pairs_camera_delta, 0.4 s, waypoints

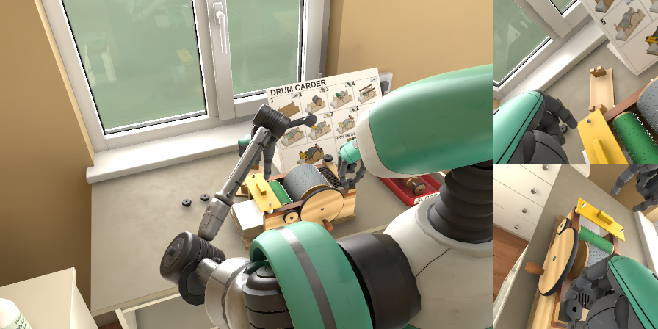R 287 46 1038, 6 80 60, -100 9 -1, 8, tips 5 31 124, 23 64 125, 6 45 70, -10 42 63, -22 41 56. L 39 8 1000, 3 82 58, 32 54 -78, 35, tips 15 -12 124, 15 -81 125, 7 -43 74, -10 -41 66, -21 -39 60. Base. Camera 1655, -5 -80 -59

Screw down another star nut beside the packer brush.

R: position x=+0 y=+0 z=+0 rotation rx=+0.0 ry=+0.1 rz=+0.0 grip=-8 thumb thumb_x=+13 thumb_y=+4 thumb_z=-1 index index_x=-7 index_y=-2 index_z=-2 middle middle_x=+0 middle_y=+0 middle_z=-1 ring ring_x=+0 ring_y=+0 ring_z=+0 little little_x=+0 little_y=+0 little_z=+0 | L: position x=+0 y=+0 z=+0 grip=+1 thumb thumb_x=+0 thumb_y=+0 thumb_z=+0 index index_x=+0 index_y=+0 index_z=+0 middle middle_x=+0 middle_y=+0 middle_z=+0 ring ring_x=+0 ring_y=+0 ring_z=-1 little little_x=+0 little_y=+0 little_z=+0
